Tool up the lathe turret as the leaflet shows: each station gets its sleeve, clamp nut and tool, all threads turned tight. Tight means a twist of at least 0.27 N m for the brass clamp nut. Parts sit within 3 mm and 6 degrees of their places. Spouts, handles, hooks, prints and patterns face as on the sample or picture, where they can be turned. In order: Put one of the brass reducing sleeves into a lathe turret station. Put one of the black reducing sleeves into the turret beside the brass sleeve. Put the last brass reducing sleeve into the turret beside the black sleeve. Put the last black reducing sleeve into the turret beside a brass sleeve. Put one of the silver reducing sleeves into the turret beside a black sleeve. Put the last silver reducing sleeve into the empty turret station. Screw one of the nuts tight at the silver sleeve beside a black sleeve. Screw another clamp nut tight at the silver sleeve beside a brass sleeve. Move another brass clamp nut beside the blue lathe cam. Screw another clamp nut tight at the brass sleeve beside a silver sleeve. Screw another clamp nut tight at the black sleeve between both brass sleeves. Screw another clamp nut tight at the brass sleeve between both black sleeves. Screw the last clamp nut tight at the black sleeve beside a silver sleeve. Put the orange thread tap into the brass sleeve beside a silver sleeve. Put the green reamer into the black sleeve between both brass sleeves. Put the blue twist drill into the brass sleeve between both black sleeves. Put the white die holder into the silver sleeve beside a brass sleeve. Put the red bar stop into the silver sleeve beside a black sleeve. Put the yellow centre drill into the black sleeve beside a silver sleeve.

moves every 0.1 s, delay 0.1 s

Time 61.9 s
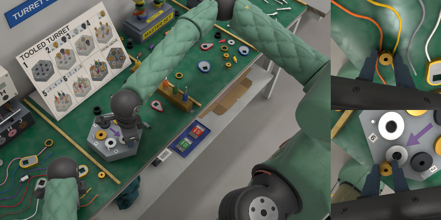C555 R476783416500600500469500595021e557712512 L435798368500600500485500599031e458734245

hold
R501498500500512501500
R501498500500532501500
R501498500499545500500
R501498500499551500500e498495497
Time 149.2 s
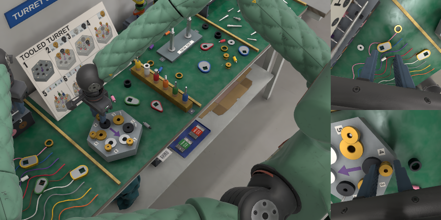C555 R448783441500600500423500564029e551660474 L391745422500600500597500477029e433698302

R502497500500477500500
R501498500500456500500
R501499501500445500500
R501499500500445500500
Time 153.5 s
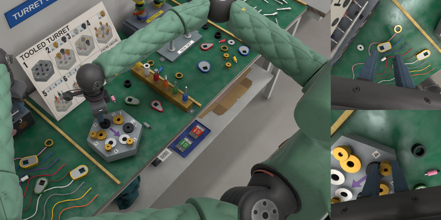C555 R448783441500600500466500594021e554711508 L391745422500600500597500477029e433698302

R501498499500556500500
R501498499500556500500
R501498499500556500500
R501498499500555500500e495493493
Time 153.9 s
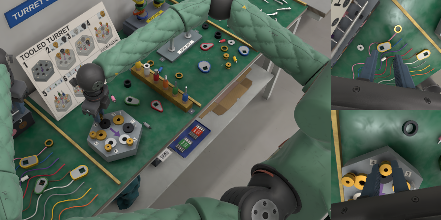C555 R448783441500600500542500591021e554707507 L391745422500600500597500477029e433698302

R501498499500555500500
R501498499500555500500
R501498499500556500500
R501498499500557500500e495491491
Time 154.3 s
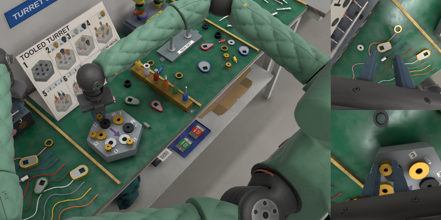C555 R448783441500600500595500531021e554702506 L391745422500600500597500477029e433698302

R501498499500555500500
R501498499500555500500
R501498499500556500500
R501498499500556500500e494489489
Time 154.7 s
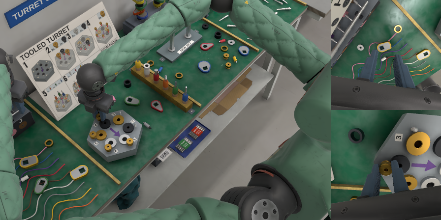C555 R448783441500600500587500450021e554696504 L391745422500600500597500477029e433698302

R501498499500557500500
R501498499500556500500
R501498499500556500500
R501498499500555500500e493487485
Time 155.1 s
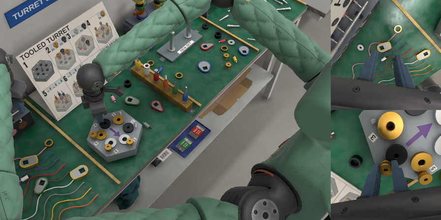C555 R448783441500600500521500402021e554688500 L391745422500600500597500477029e433698302

R501498499500555500500
R501498499500557500500
R501498500500555500500
R501498500500557500500e492485480
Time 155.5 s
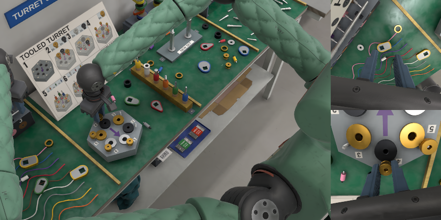C555 R448783441500600500434500425021e553678493 L391745422500600500597500477029e433698302

R501498500500557500500
R501498500500557500500
R501498500500556500500
R501498500500556500500
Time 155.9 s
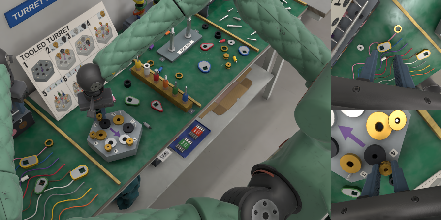C555 R448783441500600500401500488021e553670487 L391745421500600500597500477029e433698302

R501498500500555500500
R501498500500543500500
R501498500500522500500
hold
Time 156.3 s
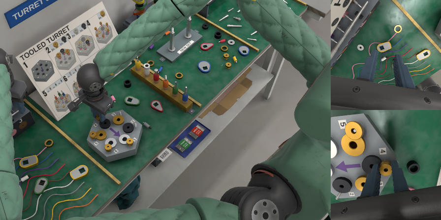C555 R448783441500600499422500563021e552661477 L391745421500600500597500477029e433698302

hold
hold
R501498500501499500510
R501498500501499500508
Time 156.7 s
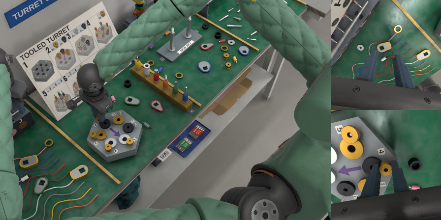C555 R448783441500600500423500564023e552661476 L391745422500600500597500477029e433698302

R501498500500500500500
hold
R502499500500487500500
R502499499500465500500
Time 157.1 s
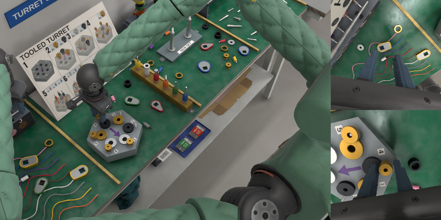C555 R448783441500600500419500559029e552662477 L391745422500600500597500477029e433698302

R501499500500450500500
R501498501500445500500
R501498500500444500500
R501498500500443500500e496530518
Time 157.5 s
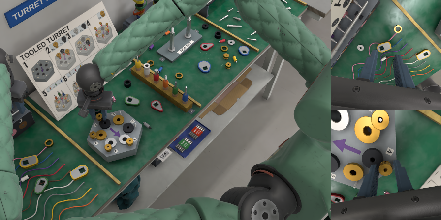C555 R448783441500600500401500484029e553672488 L391745422500600500597500477029e433698302

R502499499500445501500
R502499499500444501500
R501499500500444500500
R501499500500444500500
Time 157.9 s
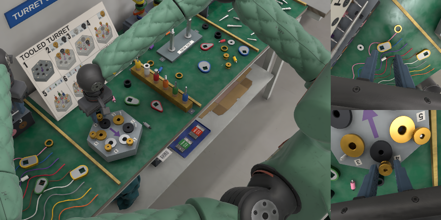C555 R448783441500600500445500416029e553681495 L391745422500600500597500477029e433698302

R501498500500444500500e496526510
R502498500500444500500
R502498499500445500500
R501499500500445500500
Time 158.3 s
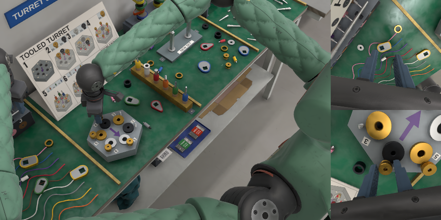C555 R448783441500600500515500401029e554687499 L391745422500600500597500477029e433698302

R501499500500444501500e496523506
R501499500500444501500
R502498500500444500500
R501498500500444500500
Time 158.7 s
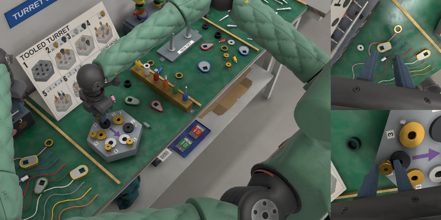C555 R448783441500600500583500444029e554694503 L391745422500600500597500477029e433698302

R501498500500443500500e495521502
R501499500500444500500
R501498500500445500500
R502498500500445500500e495517500
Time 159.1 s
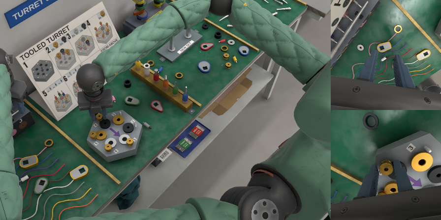C555 R448783441500600500597500524029e554701506 L391745422500600500597500477029e433698302

R502499500500444500500
R501498499500443500500
R501499500500444500500
R501499499500444500500e495514498
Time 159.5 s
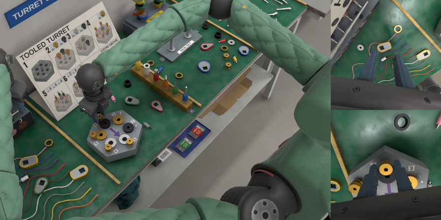C555 R448783441500600500548500588029e554707507 L391745422500600500597500477029e433698302

R502499500500443500500
R501498500500444501500
R501498500500457501500
R501498499500478500500
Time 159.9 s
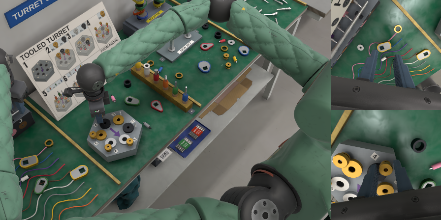C555 R448783441500600499469500595029e554711509 L391745422500600500597500477029e433698302

hold
hold
hold
R502498500500500500471
hold
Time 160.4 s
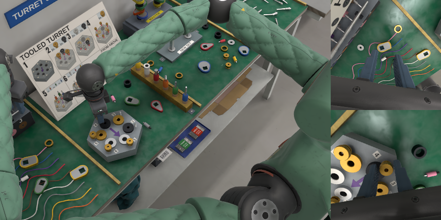C555 R448783441500600500459500591029e554712509 L391745422500600500597500477029e433698302

hold
hold
hold
hold
R501499500500513500500
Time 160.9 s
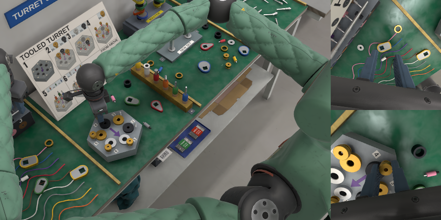C555 R448783441500600500459500591022e554712509 L391745422500600500597500477029e433698302

R501499500500535500500
R501499500500550500500e495496494
R501499500500555500500
R501499499500557500500
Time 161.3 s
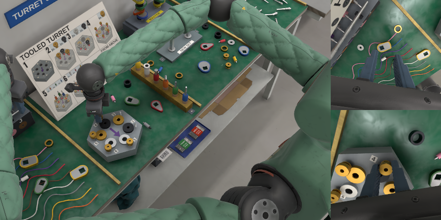C555 R448783441500600500511500599022e554710508 L391745422500600500597500477029e433698302

R501499499500557500500
R501499499500556500500e495493493
R501499499500555500500
R501499499500555500500
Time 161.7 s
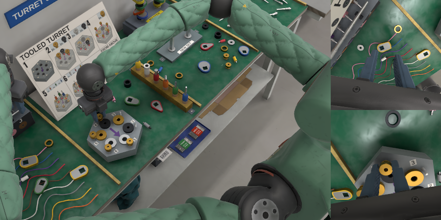C555 R448783441500600500582500558022e554705507 L391745422500600500597500477029e433698302

R501499499500556500500e495493492
R501499499500555500500
R501499499500556500500
R501499499500556500500
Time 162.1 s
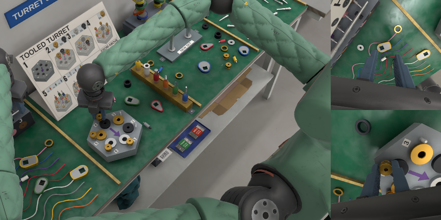C555 R448783441500600500598500480022e554699505 L391745422500600500597500477029e433698302

R501499499500557500500e494490490
R501499499500556500500
R501499499500556500500
R501499499500556500500e494490488
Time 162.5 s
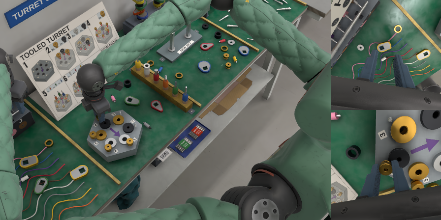C555 R448783441500600500551500414022e554693502 L391745422500600500597500477029e433698302

R501499500500557500500
R502499499500556500500
R502498499500558500500e494487486
R502498499500557501500
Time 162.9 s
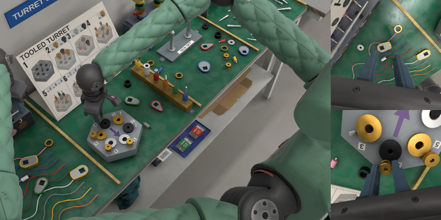C555 R448783441500600500460500408022e553683497 L391745422500600500597500477029e433698302

R501498499500555501500
R501498500500558500500e493486481
R501498500500560500500
R501498500500557500500
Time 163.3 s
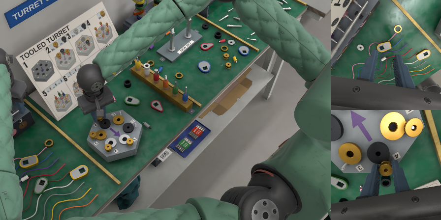C555 R448783441500600500409500458022e553677492 L391745422500600500597500477029e433698302

R501498500500556500500
R501498501500556500500
R501497500500557500500
R501497500500544500500
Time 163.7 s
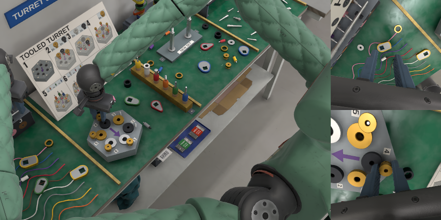C555 R448783441500600500408500538022e552667483 L391745422500600500597500477029e433698302

R501497500500522500500
hold
hold
R502497500500502500510
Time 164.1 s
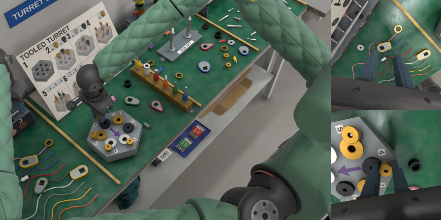C555 R448783441500600500422500563021e552663478 L391745422500600500597500477029e433698302

R502497500500502500507
hold
hold
R501497500500500500500
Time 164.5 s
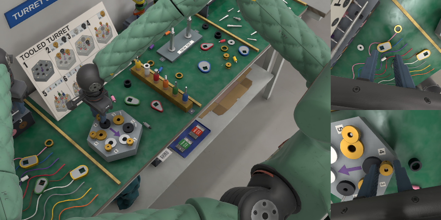C555 R448783441500600500423500564028e552663478 L391745422500600500597500477029e433698302

R502485501500496500500
R506473504500492500500
R519472513500483501500
R533479523500475500500
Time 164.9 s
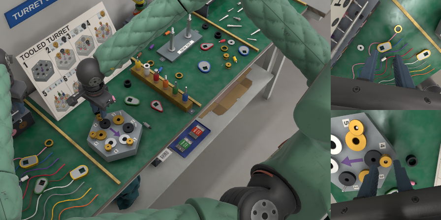C555 R450776442500600500418500557028e554660479 L391745422500600500597500477029e433698302

R541487531500471500500
R544493532500470500500
R545496532500471500500e532505538
R544497532500471500500
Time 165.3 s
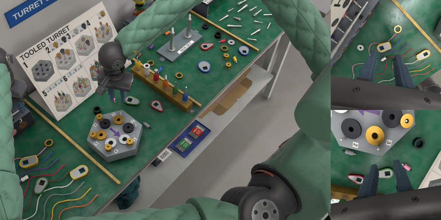C555 R469771457499600500401499512028e574657499 L391745422500600500597500477029e433698302

R543495531500471499500
R545494532501471499500
R545493532500471500500
R544493531500471500500
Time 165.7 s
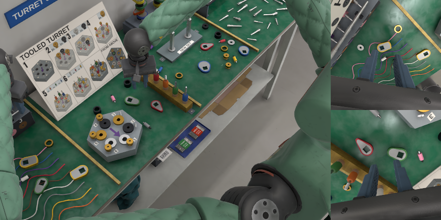C555 R485770468500600500403500474028e588658511 L391745422500600500597500477029e433698302

R545495533500471500500
R543497531500471499500e541514527
R545498532500470499500
R544499531500471500500
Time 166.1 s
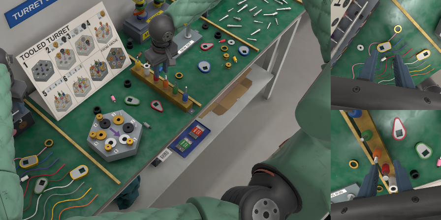C555 R504768483500600500424500435028e610662525 L391745422500600500597500477029e433698302

R544504532500471500500
R544508532501471500500e543522520
R543511531501471499500e541522517
R542512530500471499500e542522515
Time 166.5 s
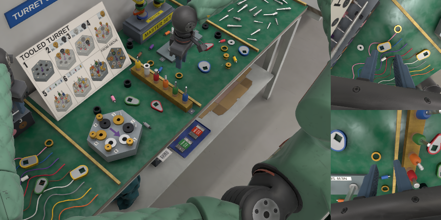C555 R523771496499600500459500409028e632670535 L391745422500600500597500477029e433698302

R542513530500471500500e543525514
R543514531500471500500e545526512
R544513531500471500500e545526509
R543512532500471500500e546525506
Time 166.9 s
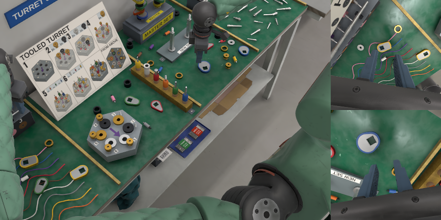C555 R541777510500600500500500400028e654679540 L391745422500600500597500477029e433698302

R544510532501470500500e546524503
R544510531501470500500e548534503
R541510530500471500500e547541503
R540514529500471499500e541535500
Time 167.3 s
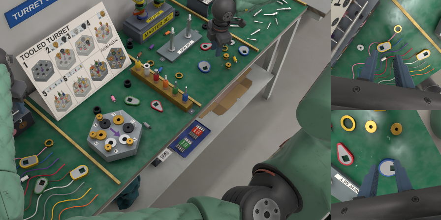C555 R562783525499600500548500413028e683696542 L391745421500600500597500477029e433698302

R529518521500471499500e525522499
R519521513500472500500e512516500
R509513506501482500500e502508501
R503503502
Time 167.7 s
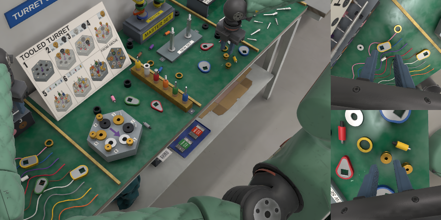C555 R570790531500600499575500434028e692702541 L391745422500600500597500477029e433698302

hold
hold
R501503499500515500500
R502508499500529500500
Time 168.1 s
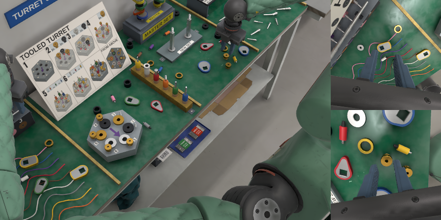C555 R571791531500600500571500429028e692703541 L391745422500600500597500477029e433698302

R502510499500534500500
R501510499500532500500e496512504
R501511499500520500500e496516505
R501511500e495510504
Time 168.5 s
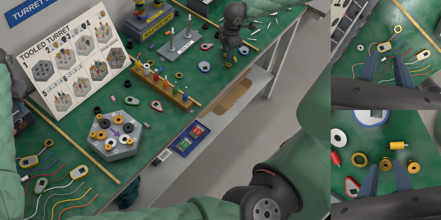C555 R571797531501600500535500406028e692708542 L391745422500600500597500477029e433698302

R501506500500501501500
hold
hold
hold
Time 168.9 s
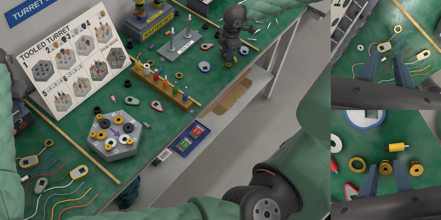C555 R571798531500600500534500406028e692709542 L391745422500600500597500477029e433698302

R501499500500500500472
hold
hold
hold
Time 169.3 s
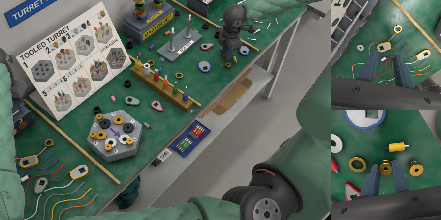C555 R571798531500600500534500406022e692709542 L391745422500600500597500477029e433698302

R501497500500499500500
R500486499500495500500
R498473497500490500500
R487468488500481500500
R475470479500473500500e468482506
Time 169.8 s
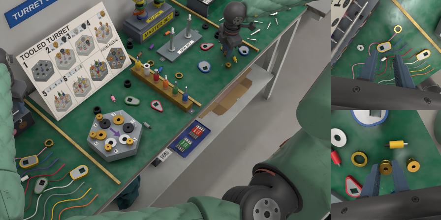C555 R570793531500600500541500409022e693707542 L391745422500600500597500477029e433698302

R466476473500470500500e456481508
R463482469500469500500e451484508
R462487467500469500500e447487507
R461487467500468500500e446489506
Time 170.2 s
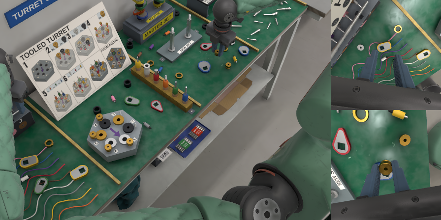C555 R555782518500600500579500439022e672698545 L391745422500600500597500477029e433698302

R460486467499468501500e446491504
R462485468499469501500e447492501
R462484468500468501500e447492499
R462483468500469500500e448494498
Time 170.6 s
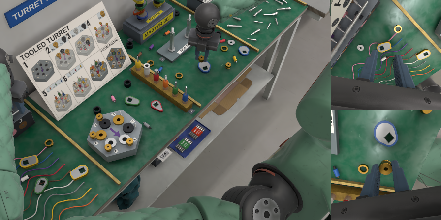C555 R539777506500600500597500477022e656694545 L391745422500600500597500477029e433698302

R462482468500469500500e447495496
R462483468500469501500e448496494
R463484469499469501500e449497492
R462485469499469500500e448500491
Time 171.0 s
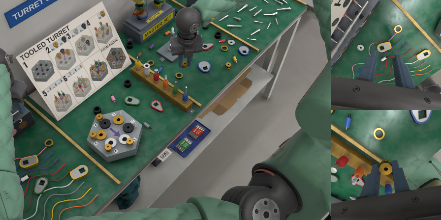C555 R522770492500600500597500523022e635690543 L391745422500600500597500477029e433698302

R460489467500468501500e446503489
R460496467500468501500e445507488
R460501467500468501500e445512487
R460504467500468501500e446513485
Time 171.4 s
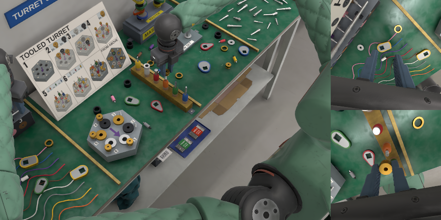C555 R505767478500600500576500565022e614689539 L391745422500600500597500477029e433698302

R461507467500469501500e447515483
R462505467500470501500e449515481
R461505466500468500500e447517478
R461504468500469500500e451516477
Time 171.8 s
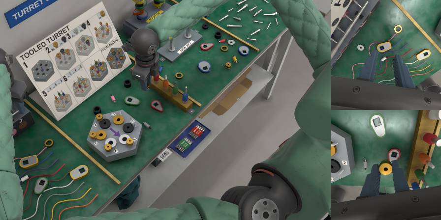C555 R487769464500600500538500593022e592694532 L391745422500600500597500477029e433698302

R462504468500469501500e453517476
R465505470500469501500e457518476
R474512478500468501500e466520481
R484518487500470501500
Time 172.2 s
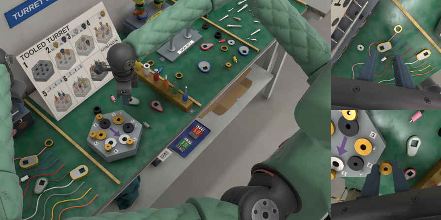C555 R469773449501600500486500599022e570700520 L391745422500600500597500477029e433698302

R494512495500482501500
hold
R502498499500499501500
hold
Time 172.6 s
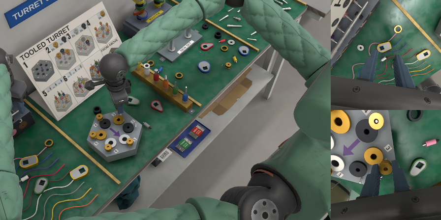C555 R466777447500600500464500593022e568703519 L391745422500600500597500477029e433698302

hold
R501501501500499500500
R502504500500497500500
R502505500500496500500
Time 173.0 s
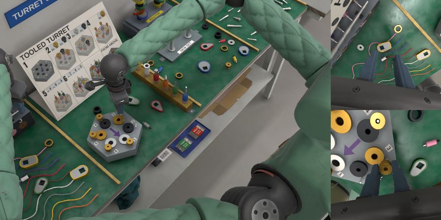C555 R466778447500600500463500593022e568704519 L391745421500600500597500477029e433698302

R502504500500496500500
R501504500500496500500
R501504500500496500500
R501505500500497500500
